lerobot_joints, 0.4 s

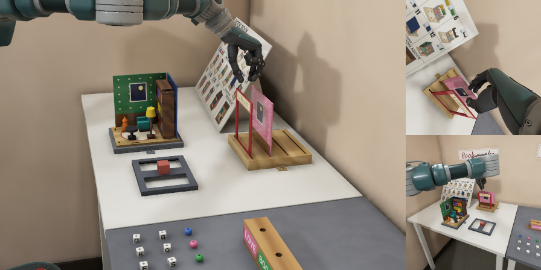R joints 98 62 -107 92 56 -61 41, 623 -379 1018, -3 -29 -96, 100 -8 0, 18, tips 15 30 124, 24 63 125, 6 63 125, -10 40 66, -22 39 60. Torso joints 743. Base. Camera -204 -1527 1462, 47 78 -40, 86 -51 1
{"j1.pos": 98.2, "j2.pos": 62.4, "j3.pos": -106.5, "j4.pos": 91.9, "j5.pos": 56.3, "j6.pos": -60.6, "j7.pos": 40.7, "grip.pos": 19, "thumb_x.pos": 14.9, "thumb_y.pos": 30.3, "thumb_z.pos": 124.1, "index_x.pos": 23.7, "index_y.pos": 62.8, "index_z.pos": 125.4, "middle_x.pos": 6.2, "middle_y.pos": 63.5, "middle_z.pos": 124.9, "ring_x.pos": -9.9, "ring_y.pos": 40.2, "ring_z.pos": 65.8, "little_x.pos": -21.7, "little_y.pos": 38.9, "little_z.pos": 59.6, "t1.pos": 743.3, "forward.pos": 0.0, "left.pos": 0.0, "turn_left.pos": 0.0}

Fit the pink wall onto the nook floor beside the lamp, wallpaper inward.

{"j1.pos": 95.8, "j2.pos": 56.6, "j3.pos": -106.8, "j4.pos": 80.3, "j5.pos": 54.1, "j6.pos": -63.7, "j7.pos": 45.3, "grip.pos": 19, "thumb_x.pos": 15.0, "thumb_y.pos": 30.2, "thumb_z.pos": 124.1, "index_x.pos": 24.2, "index_y.pos": 63.5, "index_z.pos": 126.0, "middle_x.pos": 6.1, "middle_y.pos": 63.3, "middle_z.pos": 125.0, "ring_x.pos": -9.9, "ring_y.pos": 40.2, "ring_z.pos": 65.7, "little_x.pos": -21.6, "little_y.pos": 39.4, "little_z.pos": 59.4, "t1.pos": 745.3, "forward.pos": 0.0, "left.pos": 0.0, "turn_left.pos": 0.0}
